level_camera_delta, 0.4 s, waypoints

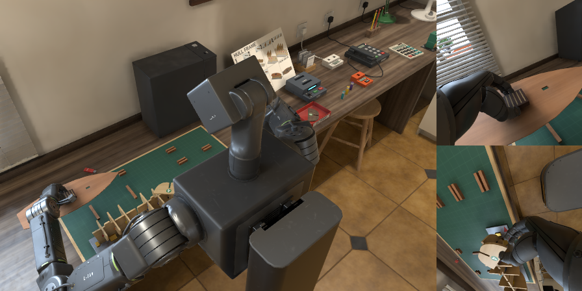R -119 1027 850, -92 17 35, 14 98 -10, 24, tips 13 21 104, 20 58 105, 5 58 105, -8 34 55, -18 33 50. L -526 962 780, 16 87 46, 59 29 -75, 28, tips 13 -19 104, 19 -60 105, 6 -60 105, -8 -36 47, -18 -35 42. Base. Camera 1135, 0 68 73, 100 0 0

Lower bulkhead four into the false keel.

R470505511500500500495t500503500i500497499m500497499r500500500l500500500 L499500500500500499485t502475492i499515496m499510497r500500500l501501501 B500501500
